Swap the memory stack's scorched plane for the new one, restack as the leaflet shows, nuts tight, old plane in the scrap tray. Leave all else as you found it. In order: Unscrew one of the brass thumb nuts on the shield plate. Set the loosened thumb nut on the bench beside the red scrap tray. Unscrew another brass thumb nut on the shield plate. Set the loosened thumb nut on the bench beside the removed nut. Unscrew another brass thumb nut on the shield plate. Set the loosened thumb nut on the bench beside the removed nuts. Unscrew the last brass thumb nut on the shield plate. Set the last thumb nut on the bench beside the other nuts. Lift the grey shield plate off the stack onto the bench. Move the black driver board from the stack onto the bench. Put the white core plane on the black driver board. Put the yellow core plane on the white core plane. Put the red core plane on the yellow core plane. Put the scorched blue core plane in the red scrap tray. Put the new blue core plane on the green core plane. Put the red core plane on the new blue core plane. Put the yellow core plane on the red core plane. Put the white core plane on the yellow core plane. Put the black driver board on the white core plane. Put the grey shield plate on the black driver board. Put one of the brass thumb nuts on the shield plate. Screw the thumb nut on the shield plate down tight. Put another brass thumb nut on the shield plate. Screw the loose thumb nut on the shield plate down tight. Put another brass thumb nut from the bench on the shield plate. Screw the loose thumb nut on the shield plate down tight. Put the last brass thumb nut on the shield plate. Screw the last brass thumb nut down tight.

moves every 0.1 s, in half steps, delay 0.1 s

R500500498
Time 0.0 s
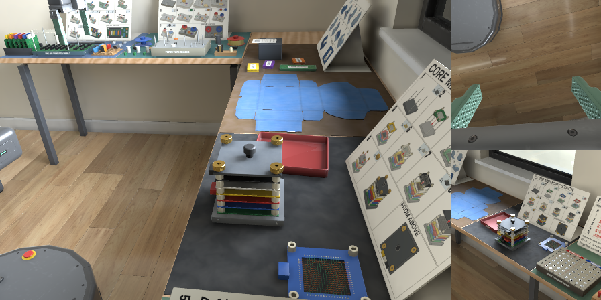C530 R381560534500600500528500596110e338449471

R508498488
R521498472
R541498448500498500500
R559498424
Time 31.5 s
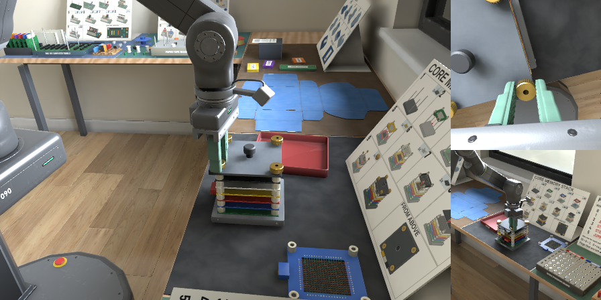C530 R490592397500600500467499406023e427469421

R500498500500596500500
R498500498500614500500
R498500500500616500500
R498498500500618500500
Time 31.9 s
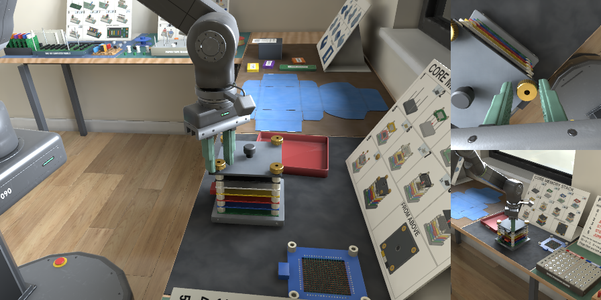C530 R491592398499600500409500460031e428469421

R498498500500618500500
R498498500500618500500
R498498500498618500500
R498498500498618500500
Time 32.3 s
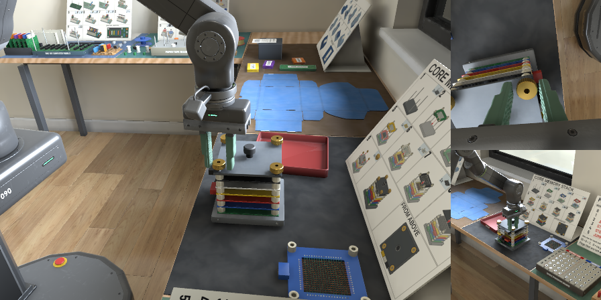C530 R491592398500600500407499536031e428469421

R498500500500616500500
R498500500500616500500
R498498498500618500500
R498498500500618500500
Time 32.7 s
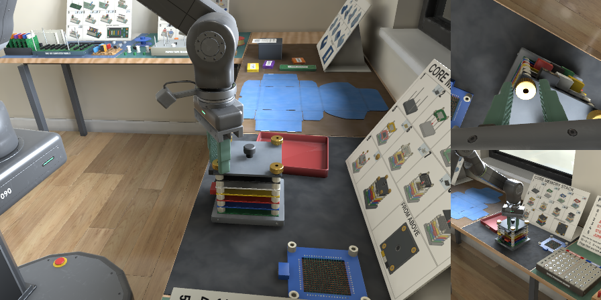C530 R491592398500600500480500598031e427469421

R498498500500618500500
R498500500500618500500
R498498500500618500500
R498498500500618500500
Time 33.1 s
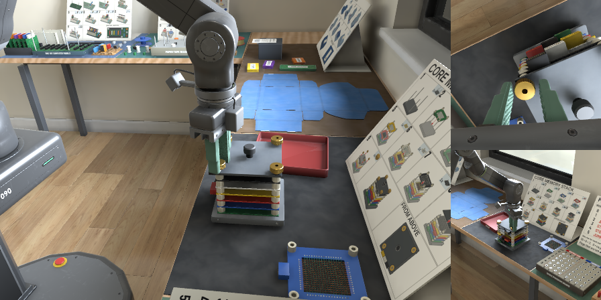C530 R491592398500600500555500584031e427469421

R498498500500616500500
R498500500500616500500
R498500498500618500500
R498498498500618500500
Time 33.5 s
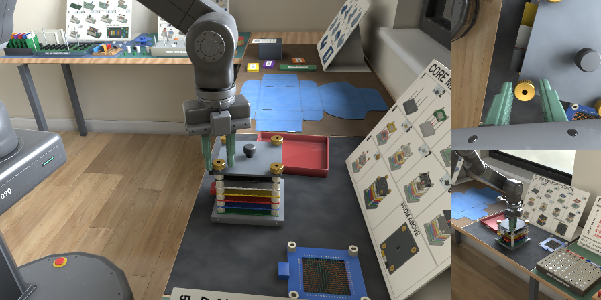C530 R491592398500600500600500499031e427469421

R498498500500618500500
R498498500498618500500
R498498500498610500483
R498498500500570498500
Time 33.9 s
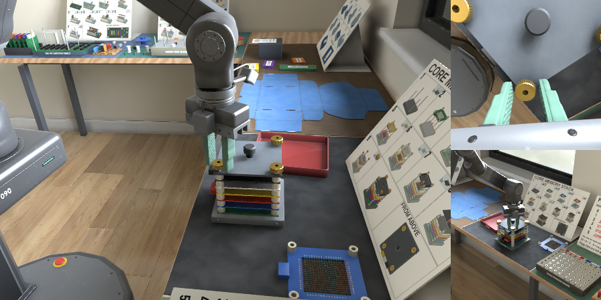C530 R490592397500600500571500429031e427469421

R498498500500520498500
R498498500500456500500
R500500500500406500500
R500500500500386500500
